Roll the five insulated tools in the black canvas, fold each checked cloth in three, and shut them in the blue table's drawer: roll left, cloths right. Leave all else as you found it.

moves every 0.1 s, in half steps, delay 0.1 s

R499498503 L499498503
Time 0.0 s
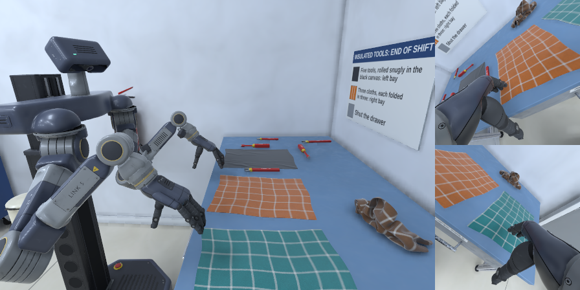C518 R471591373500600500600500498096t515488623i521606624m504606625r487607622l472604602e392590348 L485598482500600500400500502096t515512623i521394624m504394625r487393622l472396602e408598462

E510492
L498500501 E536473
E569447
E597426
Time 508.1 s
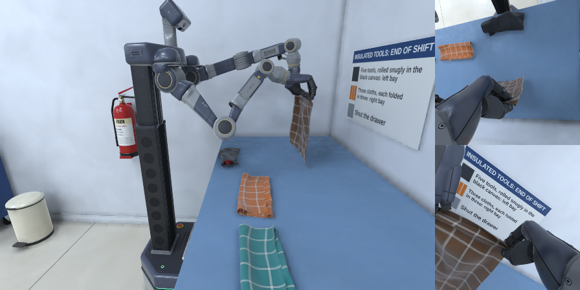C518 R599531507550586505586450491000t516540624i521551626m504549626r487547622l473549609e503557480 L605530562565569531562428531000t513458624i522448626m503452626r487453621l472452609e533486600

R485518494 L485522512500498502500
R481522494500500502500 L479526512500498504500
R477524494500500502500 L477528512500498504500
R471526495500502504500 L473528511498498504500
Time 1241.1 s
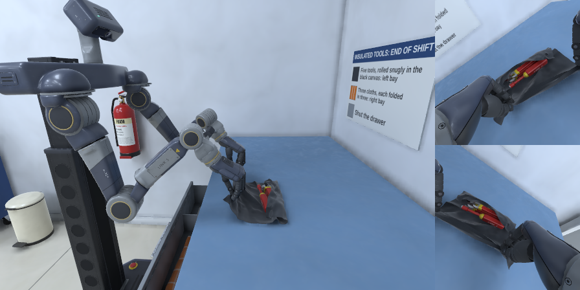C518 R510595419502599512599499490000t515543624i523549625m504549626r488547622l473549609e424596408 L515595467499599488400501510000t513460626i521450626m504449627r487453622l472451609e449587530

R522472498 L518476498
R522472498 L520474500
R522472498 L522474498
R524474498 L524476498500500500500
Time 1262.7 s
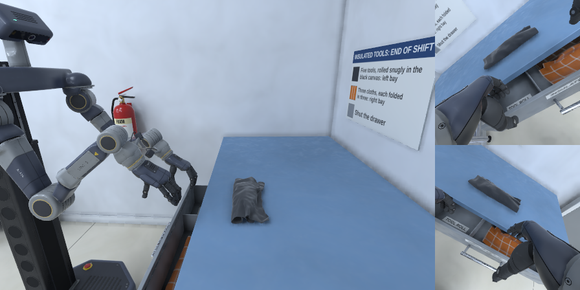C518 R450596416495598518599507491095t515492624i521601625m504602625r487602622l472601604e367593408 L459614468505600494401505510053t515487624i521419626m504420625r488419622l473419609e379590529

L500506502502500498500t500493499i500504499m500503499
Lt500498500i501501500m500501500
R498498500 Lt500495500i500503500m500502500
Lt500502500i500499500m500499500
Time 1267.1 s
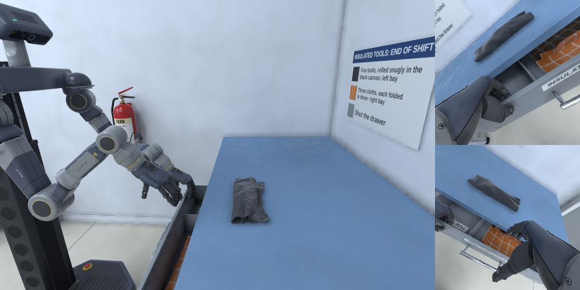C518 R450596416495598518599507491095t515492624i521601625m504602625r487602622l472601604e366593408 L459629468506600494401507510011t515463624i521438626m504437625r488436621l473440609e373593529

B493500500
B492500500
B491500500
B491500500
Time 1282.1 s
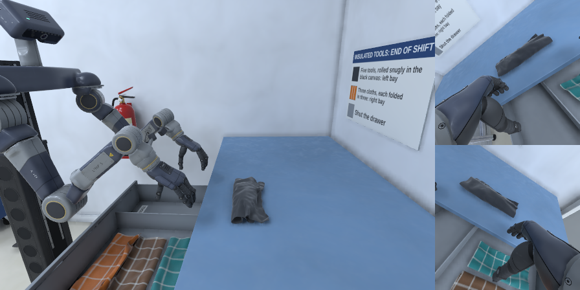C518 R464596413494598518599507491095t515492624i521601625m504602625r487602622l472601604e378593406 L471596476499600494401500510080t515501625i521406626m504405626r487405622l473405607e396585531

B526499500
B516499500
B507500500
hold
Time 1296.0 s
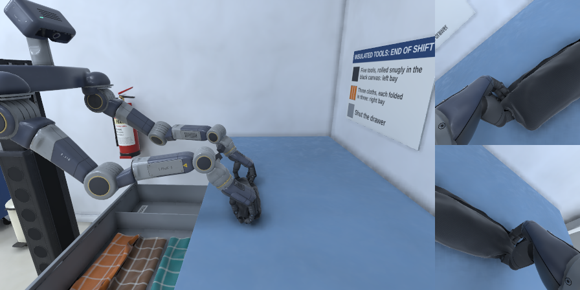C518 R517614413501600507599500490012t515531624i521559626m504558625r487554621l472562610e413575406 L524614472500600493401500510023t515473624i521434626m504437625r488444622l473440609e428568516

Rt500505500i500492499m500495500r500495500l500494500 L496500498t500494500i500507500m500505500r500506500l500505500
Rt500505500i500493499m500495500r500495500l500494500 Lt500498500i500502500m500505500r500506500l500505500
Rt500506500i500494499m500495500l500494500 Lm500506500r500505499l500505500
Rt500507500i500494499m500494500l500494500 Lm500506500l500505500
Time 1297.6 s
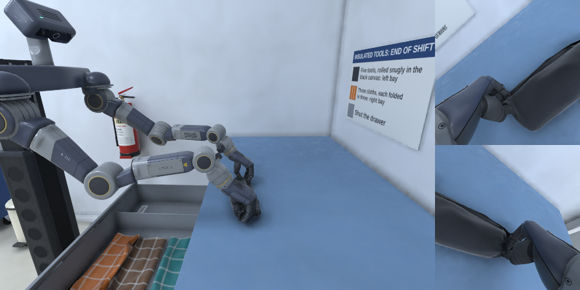C518 R517613413501600507599500490000t515538625i522550626m505549625r487547622l472549610e413575406 L523613471499600493401500510000t516458622i520443625m504451625r488450621l473448610e428568516

R498488500 L498486500t502478489i500515494l500502500
R498486500 L498486498
R498486502 L498486498m499510495
R498488502 L498486498t501477489
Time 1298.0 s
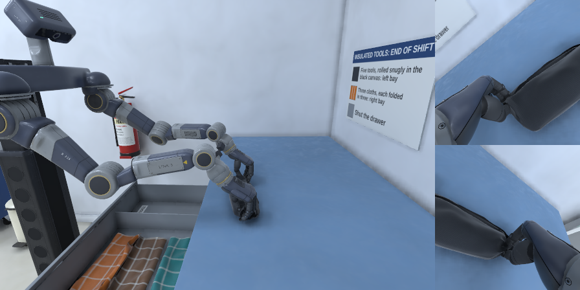C518 R517611414501600507599500490000t514538625i522550626m505549625r487547622l472549610e413574406 L523611471499600493401500510000t518458622i522443625m506450626r488452621l473451610e428568516

R496488500 L498488498
R496486500 L496488498i498516494m502509496r500501500
R498486500 L496486498t501477489
R498486502 L498488498m501509495
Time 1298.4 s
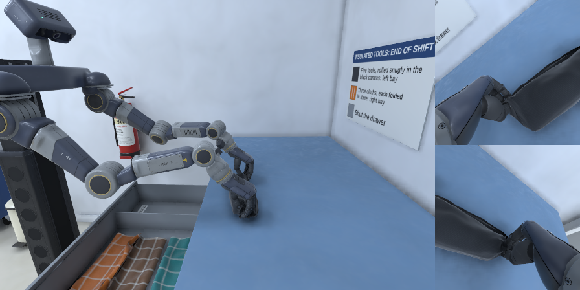C518 R517609414501600507599500490000t514538625i522550626m505549625r487547622l472549610e413574406 L523609471499600493401500510000t518457622i521443625m505452626r488453621l473451610e429567516

R498490502 L498490498
R498492500 L496492498
R498492500 L498492500
L498494500i500517493
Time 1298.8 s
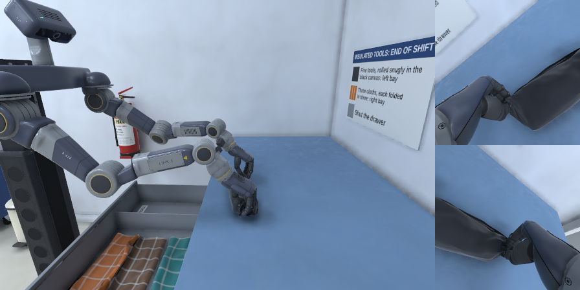C518 R517607414501600506600500490000t514538625i522550626m505549625r487547622l472549610e414574406 L523607471499600493401500510000t519456622i520442625m505452626r488453621l473451610e429566516

hold
hold
hold
hold
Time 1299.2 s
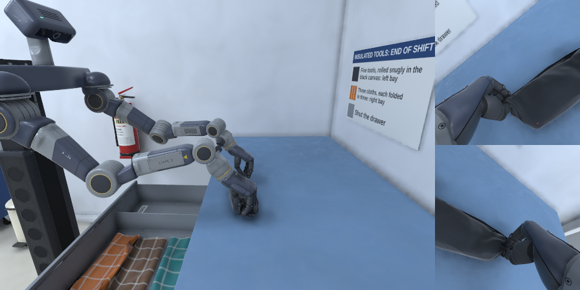C518 R517607414501600506599500490000t514538625i522550626m505549625r487547622l472549610e414573406 L523607471499600493401500510000t519456622i522442626m505453626r488453621l473451610e429566516

hold
hold
hold
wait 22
R496496500 L496496500
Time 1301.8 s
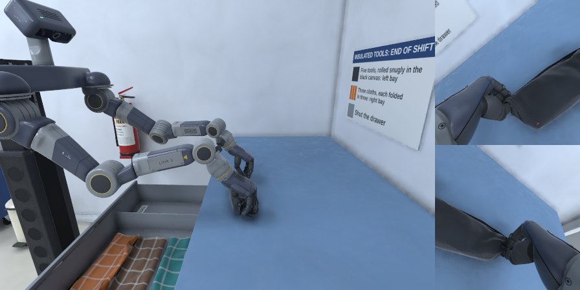C518 R517607414501600507599500490000t514538625i522550626m505549625r487547622l472549610e414573406 L523607471499600493401500510000t520456622i522442626m505453626r488453621l473451610e429566516

R496494500
R496494500 L494494501
R496492500 L494490501
R494490501 L494488501
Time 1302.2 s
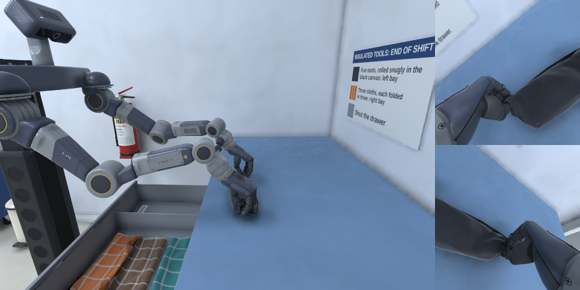C518 R517607414501600507599500490000t514538625i522550626m505549625r487547622l472549610e414573406 L523606471500600493401500510000t520456622i522442626m505453626r488453621l473451610e429566516

R494488501 L494488501
R494488501 L492486501
R494488501 L492486501
R494488501 L492488501
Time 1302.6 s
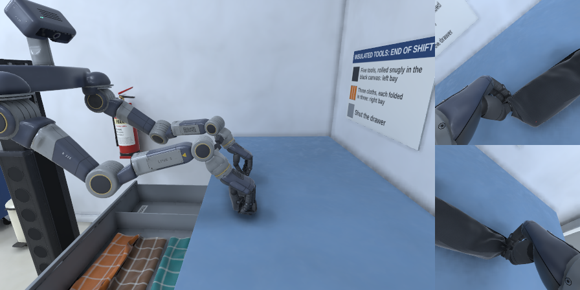C518 R516605414501600506599500490000t514538625i522550626m505549625r487547622l472549610e414574406 L522604471500600493401500510000t520456622i522442626m505453626r488453621l473451610e429567517

R494488501 L492488499e505492506
R494486501 L492486499
R494488501 L492484501
R494488501 L494486501
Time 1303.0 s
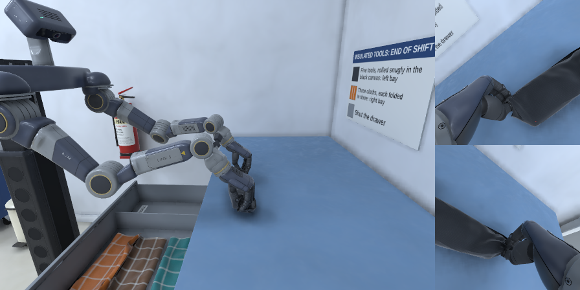C518 R515603415501600506599500490000t514538625i522550626m505549625r487547622l472549610e414574406 L521602471499600493401500510000t520456622i522442626m505453626r488453621l473451610e429566518

R494490501 L494490501
R496492498 L494492501
R496494498 L496492500
L496494500
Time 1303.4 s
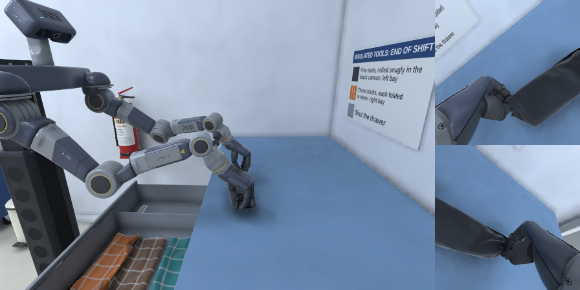C518 R515602414501600506599500490000t514538625i522550626m505549625r487547622l472549610e414574406 L520601471499600493401500510000t520456622i522442626m505453626r488453621l473451610e429566519

hold
hold
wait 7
R496494500 L496494500
hold
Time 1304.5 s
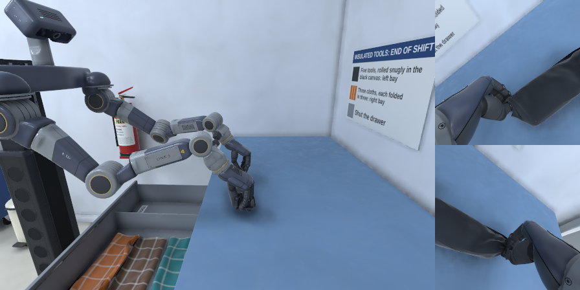C518 R515602414501600506599500490000t514538625i522550626m505549625r487547622l472549610e414574406 L520601471499600493401500510000t520456622i522442626m505453626r488453621l473451610e429566519

R494494501 L494492501
R494494501 L492490501
R494492501 L490490501
R492492501 L490490501
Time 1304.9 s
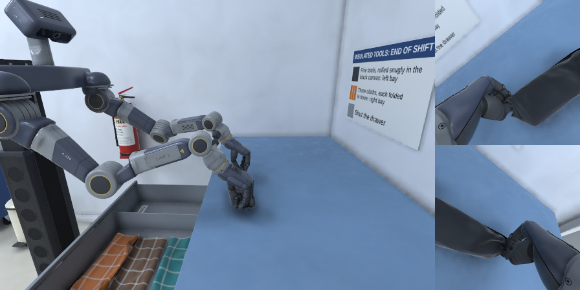C518 R514601415501600506599500490000t514538625i522550626m505549625r487547622l472549610e413574406 L520600471500600493401500510000t520456622i522442626m505453626r488453621l473451610e429566519

R492492501 L490488501
R492492501 L490488501
R492492501 L490488501
R492492501 L490488501
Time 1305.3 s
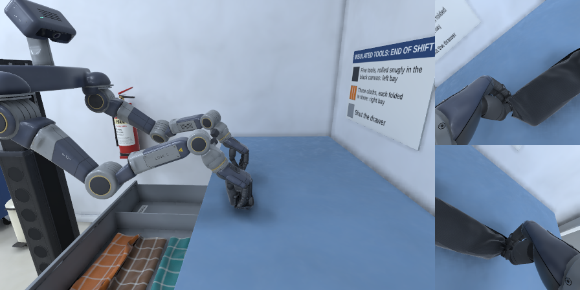C518 R513600415501600506599500490000t514538625i522550626m505549625r487547622l472549610e413575406 L518598471500600493401500510000t520456622i522442626m505453626r488453621l473451610e428567520

R494490499 L490488503
R494490499 L492488501
R494492501 L492490501
R494494501 L492490501
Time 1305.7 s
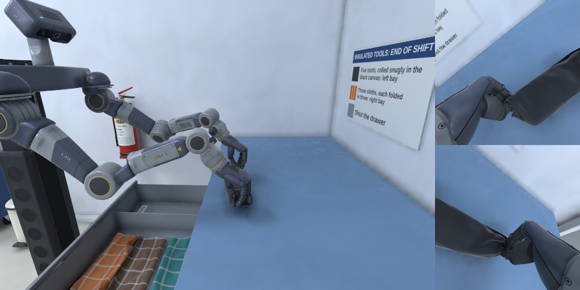C518 R512599415501600506599500490000t514538625i522550626m505549625r487547622l472549610e413575406 L517596471500600493401500510000t520456622i522442626m505453626r488453621l473451610e428567520

R494494501 L492492501
hold
hold
hold
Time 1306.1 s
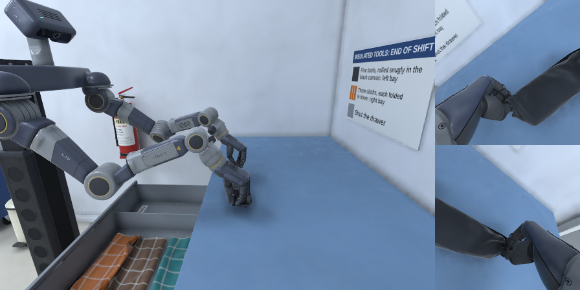C518 R512599415501600506599500490000t514538625i522550626m505549625r487547622l472549610e412575406 L516595471499600493401500510000t520456622i522442626m505453626r488453621l473451610e428567521

hold
hold
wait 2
R492496499 L492494501
R486496497 L486494499
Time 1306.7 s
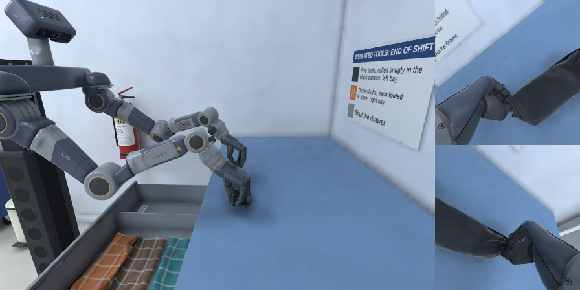C518 R512599415501600506599500490000t514538625i522550626m505549625r487547622l472549610e412575406 L516595471499600493401500510000t520456622i522442626m505453626r488453621l473451610e428567521

R480496498502498500500 L480496498500498500500
R476496496 L474496496
R471494495500498500500 L468496497500498500500
R465496493500496500500 L463496495500496500500
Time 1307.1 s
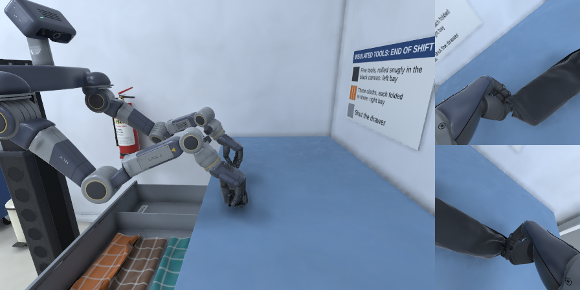C518 R508599414501600507600500491000t514538625i522550626m505549625r487547622l472549610e410578406 L511595470500600493400500509000t520456622i522442626m505453626r488453621l473451610e426570522

R465494493 L461494494498496500500
R465496491500498500500 L461496492
R467496491500496500500 L463496491500498502500
R467496491 L465496491500496502500
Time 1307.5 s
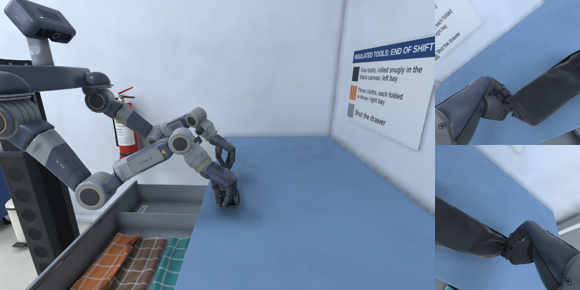C518 R501598413501600507600499493000t514538625i522550626m505549625r487547622l472549610e405582405 L503595469500600492400500507000t520456622i522442626m505453626r488453621l473451610e422574523

R467496489500498500500 L465496491
R467498489500496502500 L465496491500496500500
R469496489 L465496491e492508503
R471496489500498500500 L465496489498498500500e492506503
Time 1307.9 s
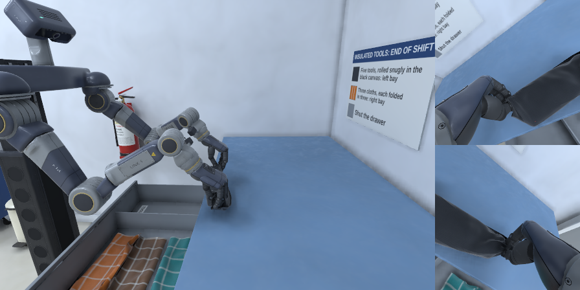C518 R494598410500600507600500496000t514538625i522550626m505549625r487547622l472549610e401586404 L496594467500600492400500504000t520456622i522442626m505453626r488453621l473451610e420577523

R473496489500496500500 L465496489498498500500
R473496489 L465496487500496500500
R473496489500496500500 L467496487
R473498487 L469498487500498502500
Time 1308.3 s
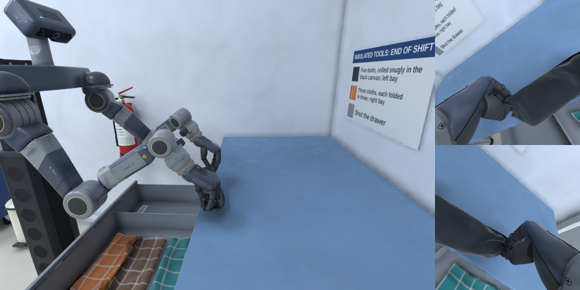C518 R488598408500600507600500498000t514538625i522550626m505549625r487547622l472549610e397588403 L489594464501600492400501502000t520456622i522442626m505453626r488453621l473451610e417579523

R473496487500496500500 L469498487498496500500
R475496486 L469496487498496500500
R475496486500496500500 L468496485500496500500
R474498484 L468496485500496500500
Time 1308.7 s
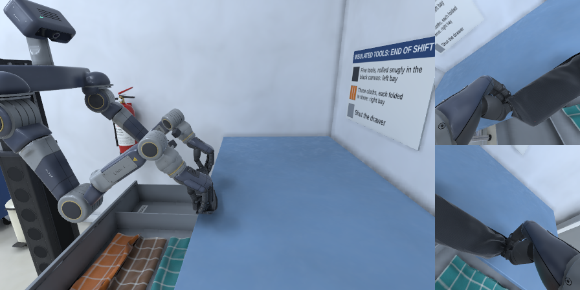C518 R483598405500600507600500501000t514538625i522550626m505549625r487547622l472549610e393591402 L483594461500600491400500499000t520456622i522442626m505453626r488453621l473451610e415582521

R476498482500496500500 L468498483
R476498482 L470498483498496500500
R476498482500496500500 L470498483
R476496482500496500500 L470496481500496500500
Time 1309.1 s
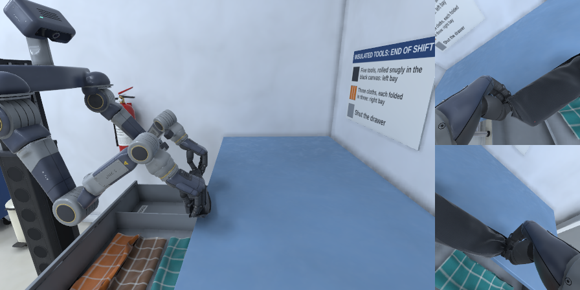C518 R478598401500600506600499503000t514538625i522550626m505549625r487547622l472549610e390592401 L476594457501599490400500496000t520456622i522442626m505453626r488453621l473451610e413583519

R476498480500496502500 L470498481
R478498478500496502500 L470498479500496500500
R478496480500496500500 L470498479498496500500e503500492
R478496480 L470498479498496500500
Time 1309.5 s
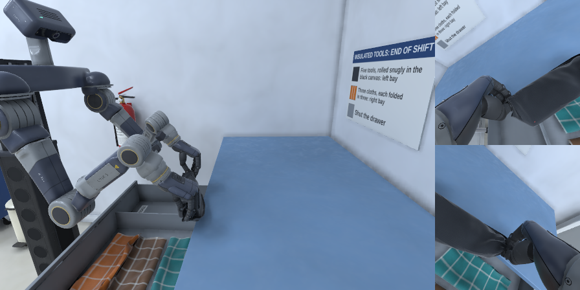C518 R473598396500600506600500507000t514538625i522550626m505549625r487547622l472549610e387594400 L470594452501599490400500493000t520456622i522442626m505453626r488453621l473451610e413584517

R478498478500496500500 L472496479
R480498476 L472498477500498500500
R480498476500496500500 L471498475500496500500
R480498476498496500500 L473498474498496500500
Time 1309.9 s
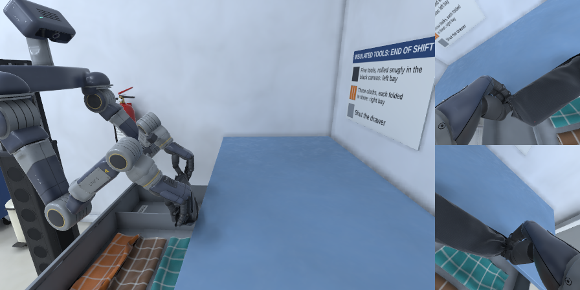C518 R469598391500600506600500509000t514538625i522550626m505549625r487547622l472549610e385595399 L464595447501599489400500491000t520456622i522442626m505453626r488453621l473451610e413585514

R479498474498496500500 L474498476498496500500
R482496476500496500500 L473498474498496500500
R484496475500496500500 L473498474500496500500
R483498473500496500500 L475498474500496500500
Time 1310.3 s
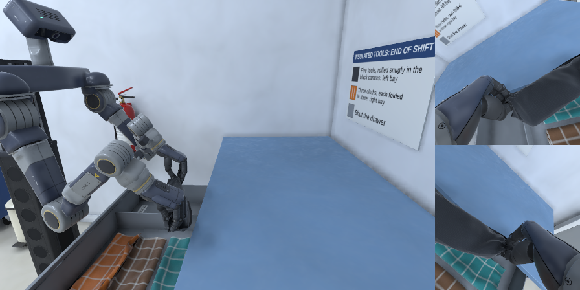C518 R465598385500600505599500512000t514538625i522550626m505549625r487547622l472549610e384595398 L459595441502599488401500488000t520456622i522442626m505453626r488453621l473451610e413585510

R484498475 L478498476
R486498481500498500500 L480498480498498500500
R491498487 L487498487
R493498491500498500500 L491498493500498500500
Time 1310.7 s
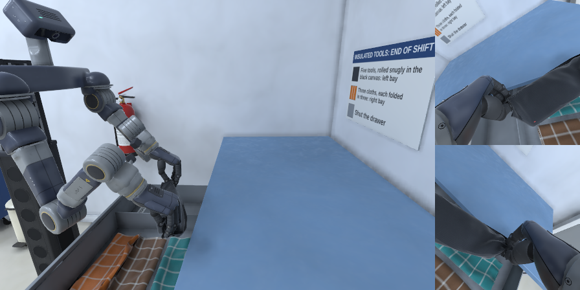C518 R462599380500600505599500514000t514538625i522550626m505549625r487547622l472549610e383595396 L454595436502599488401500486000t519456622i522442626m505453626r488453621l473451610e413584505

hold
hold
hold
L496496502
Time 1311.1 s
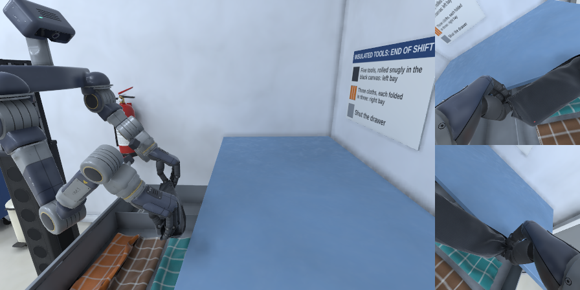C518 R462599379500600506599500515000t514538625i522550626m505549625r487547622l472549610e383595396 L454595435502599488401500485000t519456622i522442626m505453626r488453621l473451610e413584504

hold
hold
hold
hold
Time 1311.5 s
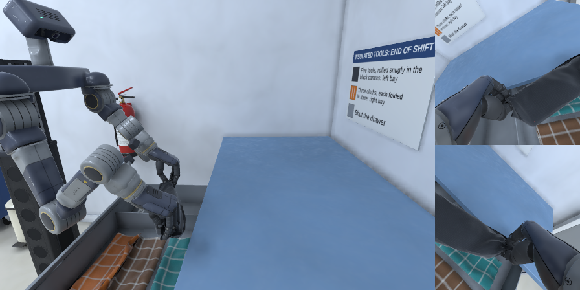C518 R462599379500600506599500515000t514538625i522550626m505549625r487547622l472549610e383595396 L454595435502599488401500485000t519456622i522442626m505453626r488453621l473451610e413584504

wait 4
B499499502
B498498505
B498497506
hold
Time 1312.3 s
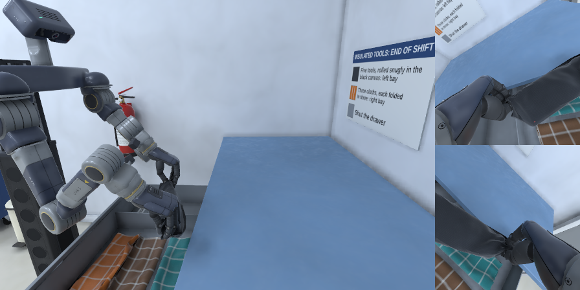C518 R462599380500600505599500516000t514538625i522550626m505549625r487547622l472549610e383595396 L453595436502599488401500484000t519456622i522442626m505453626r488453621l473451610e412584504

hold
hold
B500500501
B500499503
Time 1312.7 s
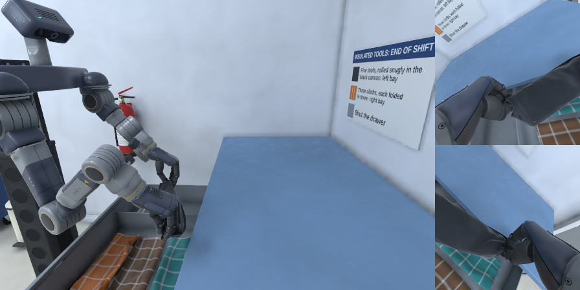C518 R462599380499600506599500516000t514538625i522550626m505549625r487547622l472549610e383595396 L453595436502599488401500484000t519456622i522442626m505453626r488453621l473451610e412584504

B499498504
R498496500 B499498503
B499498503
B499498505
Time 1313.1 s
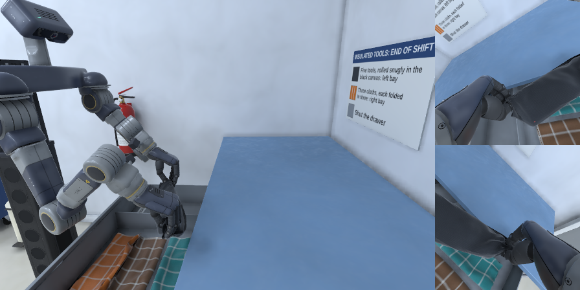C518 R463599380500600506599500517000t514538625i522550626m505549625r487547622l472549610e383595395 L453595436502599488401500483000t519456622i522442626m505453626r488453621l473451610e411584504

B498498506
B498498505
B498497505
B498497506
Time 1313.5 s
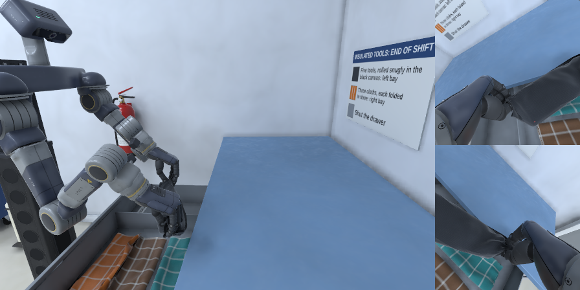C518 R463599382499600505598500519000t514538625i522550626m505549625r487547622l472549610e383595395 L453595437502599488402500481000t519456622i522442626m505453626r488453621l473451610e410584504

B498497507
B498497508
B498496508
B498496508
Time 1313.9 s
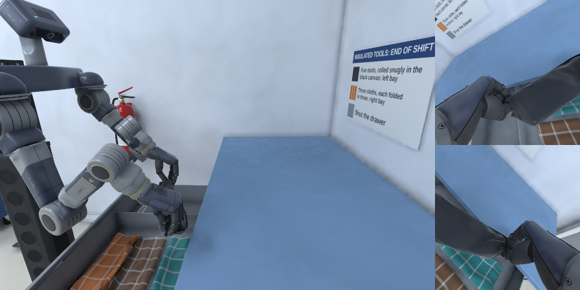C518 R464599383499600505598500521000t514538625i522550626m505549625r487547622l472549610e384595395 L452595438503599488402500479000t520456622i522442626m505453626r488453621l473451610e408584504

B497496508
B497496508
B498496508
B498496508
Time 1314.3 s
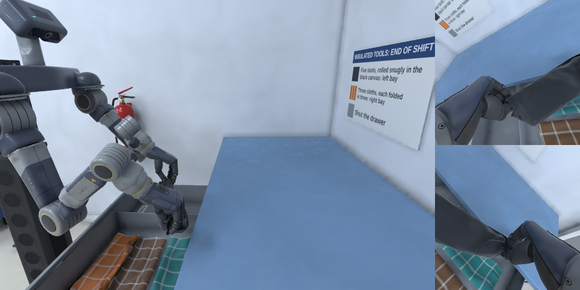C518 R464599384499600505597500523000t514538625i522550626m505549625r487547622l472549610e384595394 L451595439503599489403500477000t520456622i522442626m505453626r488453621l473451610e405584504

B497496509
B497496509
B497496509
B497496509
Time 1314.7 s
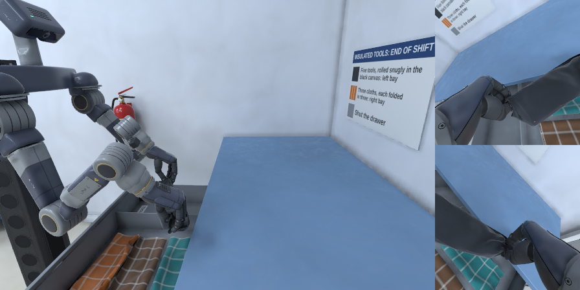C518 R465599386499600505597500526000t514538625i522550626m505549625r487547622l472549610e385595394 L451595440503599489403500474000t520456622i522442626m505453626r488453621l473451610e403584504

B498496509
B498496508
B497496508
B497496509
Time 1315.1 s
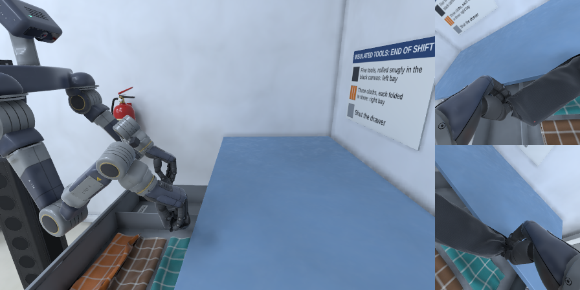C518 R466599388499600505596500528000t514538625i522550626m505549625r487547622l472549610e385595393 L450595442504599489404500472000t519456622i522442626m505453626r488453621l473451610e401584504

B498496509
B498496508
B498496507
B498497507
